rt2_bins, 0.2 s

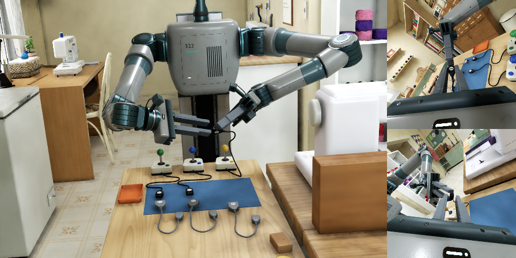R 694 -40 185, -36 88 -31, 72 6 -69, 24. L 668 1 175, 74 -65 -19, -58 -47 -66, 21. Camera 2078 -111 587, -96 2 -28, 4 100 -6

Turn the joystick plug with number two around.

0 128 128 128 128 128 128 207 128 128 128 128 128 128 255
